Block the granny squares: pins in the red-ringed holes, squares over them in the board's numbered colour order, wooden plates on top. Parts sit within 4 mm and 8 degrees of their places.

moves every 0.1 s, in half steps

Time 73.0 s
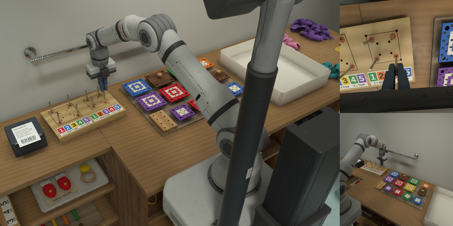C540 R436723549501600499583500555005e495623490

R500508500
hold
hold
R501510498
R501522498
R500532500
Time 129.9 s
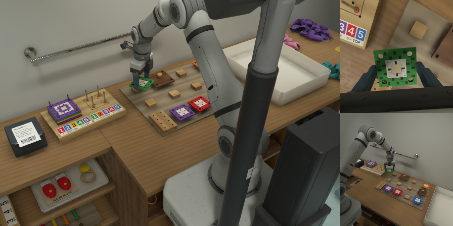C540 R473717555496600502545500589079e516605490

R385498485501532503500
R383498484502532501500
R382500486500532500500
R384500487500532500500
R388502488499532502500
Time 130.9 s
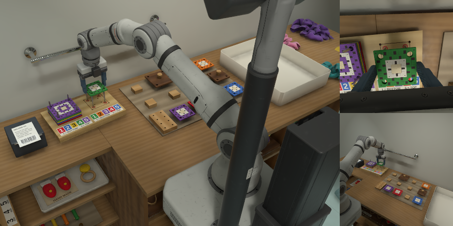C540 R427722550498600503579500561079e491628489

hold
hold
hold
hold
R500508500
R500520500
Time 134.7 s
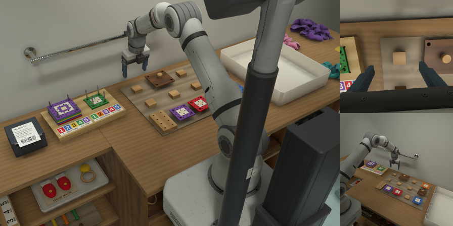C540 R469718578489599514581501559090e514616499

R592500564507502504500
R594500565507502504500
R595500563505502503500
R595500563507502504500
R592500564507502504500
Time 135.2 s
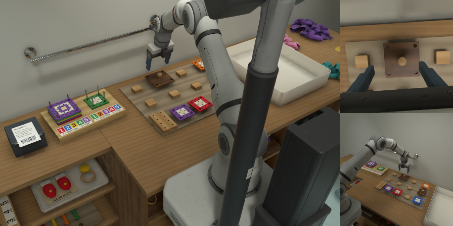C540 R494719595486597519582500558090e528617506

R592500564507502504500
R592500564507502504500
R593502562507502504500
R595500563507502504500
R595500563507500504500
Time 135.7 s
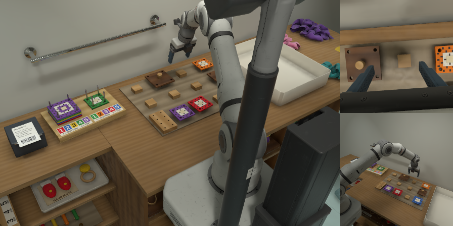C540 R518719611482595525582501557090e541622513

R594500565507500504500
R594500565507502504500
R593502562507502504500
R590510560507502504500
R576534552507502504500
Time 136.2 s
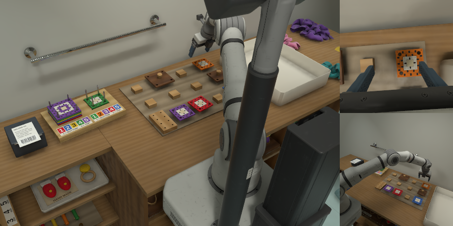C540 R542720627479593530583501556090e555635520

R558558540
R530562523
R511548509503500499500
R502524501
hold
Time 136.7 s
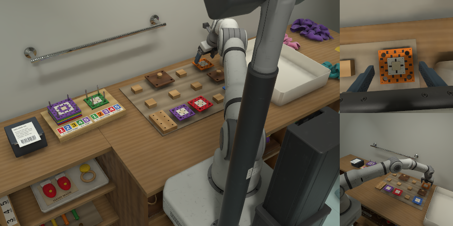C540 R548732631478592532583500556090e559648524

R500500500
hold
R500502500
R497512501
R497522501
R497528501
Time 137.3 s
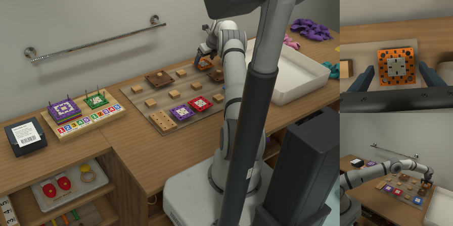C540 R547734631478592532583500556090e559650524

R497526501
R498518499
hold
hold
R500498500500500500479
hold
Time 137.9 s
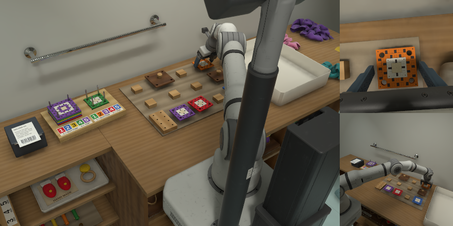C540 R547738631478592532583500556089e559652525

R500500500
hold
hold
hold
R500482500
R501458498
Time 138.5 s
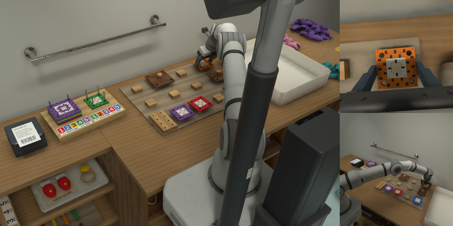C540 R547737631478592532583500556079e559652525

R498426496
R489410491
R462414474
R434436455
R415464440
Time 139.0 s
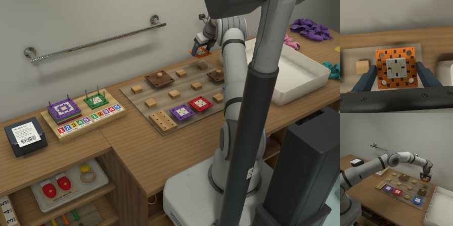C540 R540718626478592533583500556079e555633519

R408486436499498502500
R404498434
R404500434
R403500433500498500500
R404500434
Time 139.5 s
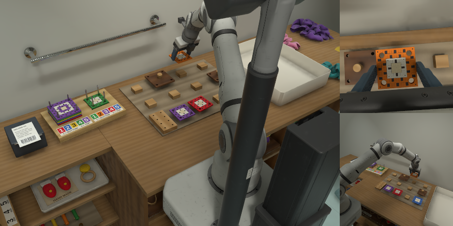C540 R515716610478592532582500557079e543618510

R404500434498498499500
R404500434
R404500434500498500500
R404498434
R404498434499498502500
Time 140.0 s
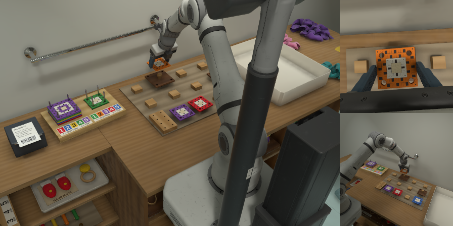C540 R490717593478592532582500558079e530610502

R403500433
R404500434500498500500
R404498434500498500500
R405498433500498500500
R404500434
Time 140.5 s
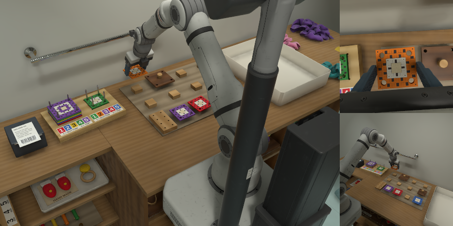C540 R465716576477592531581500559079e517607493

R403500433500498500500
R404500434
R404500434499498502500
R404500434499498502500
R408500436
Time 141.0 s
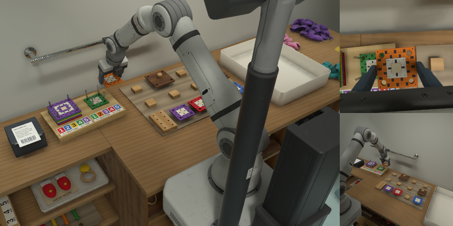C540 R440717559477592531580500560079e504608485

R416504442500498500500
R441516459
R469528478
R490522494
R498508499
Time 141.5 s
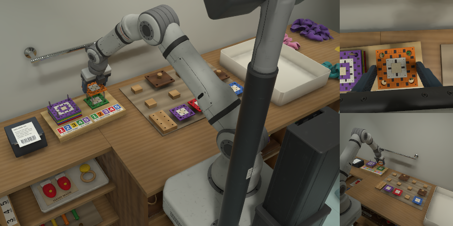C540 R426721551477592531580500560079e496612481

hold
hold
R503508499
R503518499
R501526498
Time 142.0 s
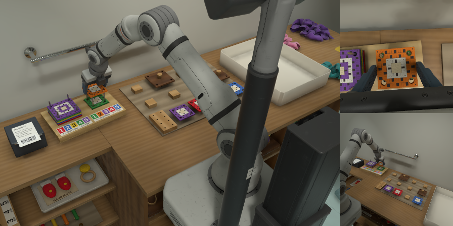C540 R427722550477592531580500560079e496613482

R500530500
R500534500
R500540500
R500540500
R500534500
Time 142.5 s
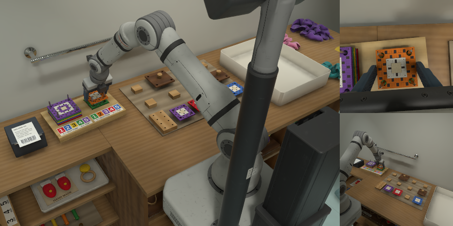C540 R426732550477592531580500560079e494618484

R500524500
R500516500
hold
R501502498
hold
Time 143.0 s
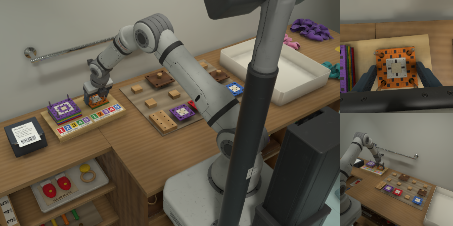C540 R427736550477592531580500560079e492621485

hold
R500500500500498500511
hold
R500500500500500500500
hold
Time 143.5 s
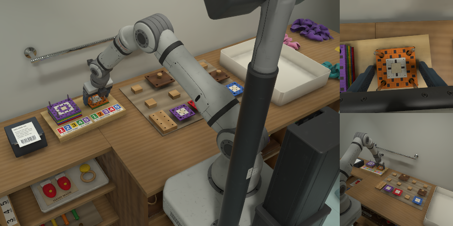C540 R426736550476592531579500561090e493621485

hold
hold
R500480500
R503456499
R507426500
R518412497
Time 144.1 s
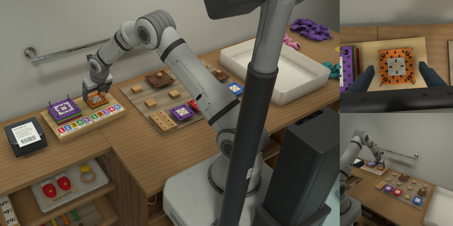C540 R427728550476592531579500561090e495616483

R552430492495502497500
R591462485490502494500
R613488485489502491500
R616496482491502492500
R618502481491502492500
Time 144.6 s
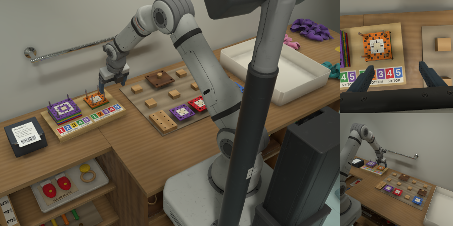C540 R449718547481595525580500560090e508601480

R619502482489502491500
R619502482489502491500
R618502483489502491500
R619502482489502491500
R618502483488504493500
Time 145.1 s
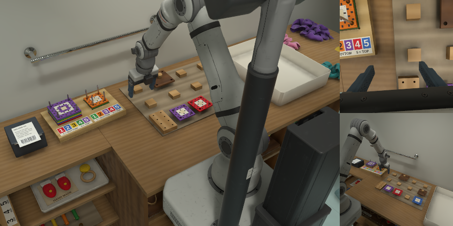C540 R476719542487598517581500558090e522593479

R618500481489504491500
R618502481489502491500
R616504482489502491500
R614512483489502491500
R596536486491502492500
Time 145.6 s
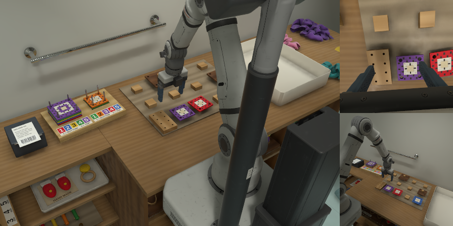C540 R507719537494600508583501556090e535588479

R572560490494502494500
R541566495
R517552499
R503528499
hold
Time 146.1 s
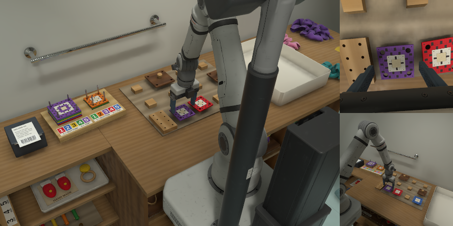C540 R520732535497600504583500556090e537594487

hold
hold
hold
R500510500
R500522500
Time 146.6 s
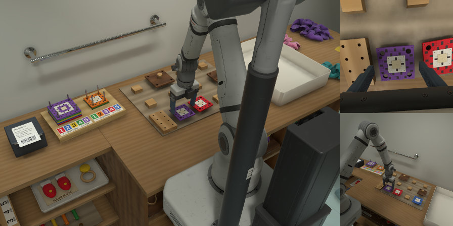C540 R520734535497600504583500555090e536594488

R500530500
R499526502
R500516500
hold
hold
R500498500500500500479
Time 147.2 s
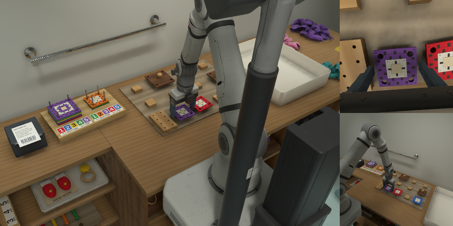C540 R520739535497600504583500555090e535597491

hold
hold
R500500500
hold
hold
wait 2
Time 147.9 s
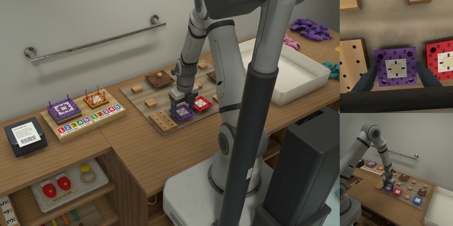C540 R520739535497600504583500555079e535597491

R500482500
R500460500
R496430500
R487414502
R458416507
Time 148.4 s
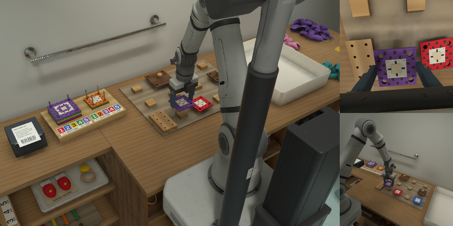C540 R518724535497600504583500555079e537590483

R425436511498498499500
R400466514
R391488517500498500500
R388500518501498503500
R386500517
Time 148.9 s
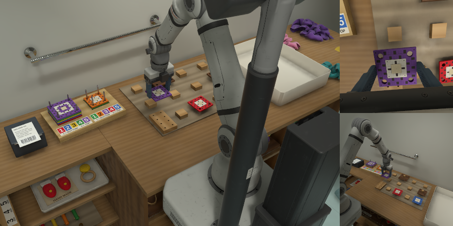C540 R491717540497600504582500557079e527591480

R387500515499498502500
R387500515500496500500
R386500517
R386500517
R389500516501498503500
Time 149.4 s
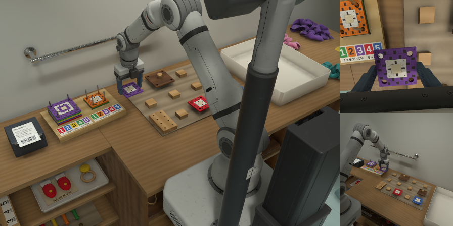C540 R462718544498600503581500558079e512602484

R389500516
R388498518502498501500
R388500518500498500500
R392502516500496500500
R403506513
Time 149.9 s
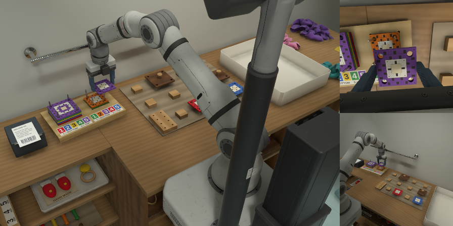C540 R433718549498600503580500561079e497618487

R433516510
R465526507
R489520503
hold
hold
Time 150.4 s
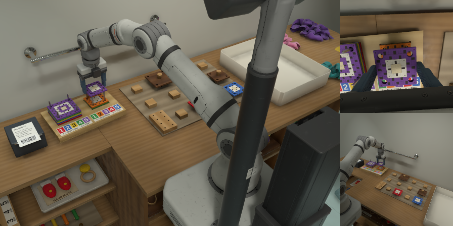C540 R426722550497600504580500561079e491628489

hold
R500500500
hold
R500506500
R500516500
R500528500
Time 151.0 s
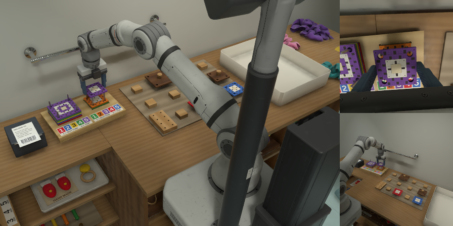C540 R426724550497600504580500561079e491629489

R500536500
R500540500
R500542500
R501538498
R500528500
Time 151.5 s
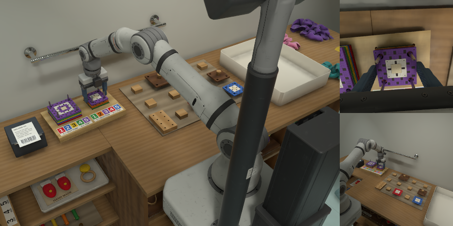C540 R426734550497600504580500561079e489634491

R500514500
hold
hold
hold
R500500500500500500511
hold
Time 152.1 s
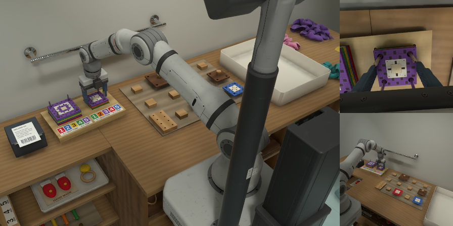C540 R426735550497600504580500561079e489635491

hold
hold
hold
hold
R500480500
R503460499
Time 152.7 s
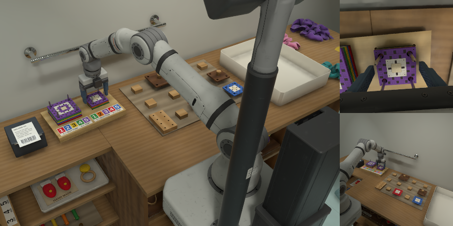C540 R426733550497600504580500561090e489634491

R507430500
R519416500
R551430501
R587462500
R609486501
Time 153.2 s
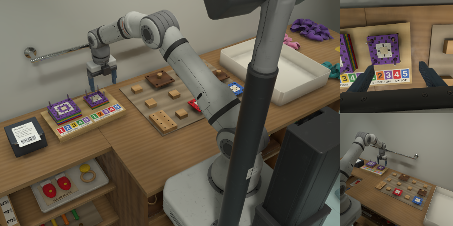C540 R439718550497600504580500561090e497619488

R612496501500498500500
R614500502
R614500502
R615500500
R613500499
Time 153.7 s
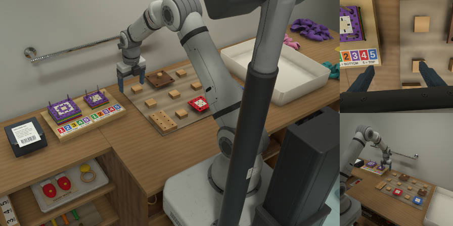C540 R469718550496600504579500561090e512604487

R614502502
R614502502
R614500502498498499500
R612500501
R614502502
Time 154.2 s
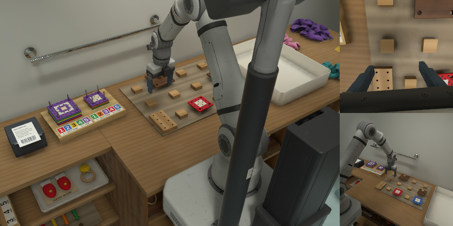C540 R498719550496600503578501562090e527596487

R614502502
R615500500
R613500499
R612504501
R609512501501498498500
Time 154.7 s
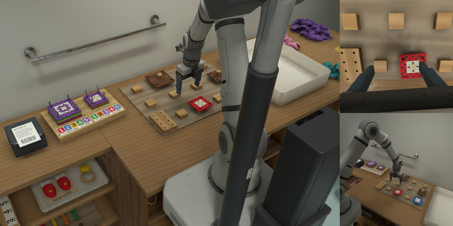C540 R528719550496600503578501562090e542592487

R591538502
R566560500
R535564500
R513550501
R503526499
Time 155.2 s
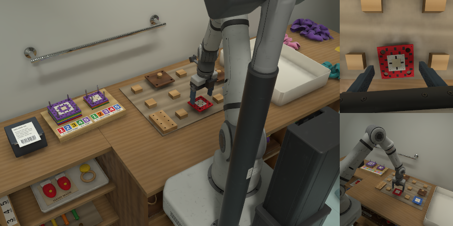C540 R540732550496600503578501563090e549597494

R500510500
hold
hold
R500510500
R499520502
R499528502
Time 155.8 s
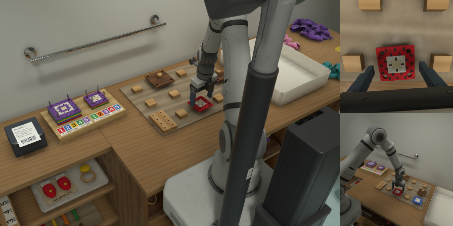C540 R540735550497600504578500563090e548599496

R499526502
R498516499
hold
hold
R502498501500500500479
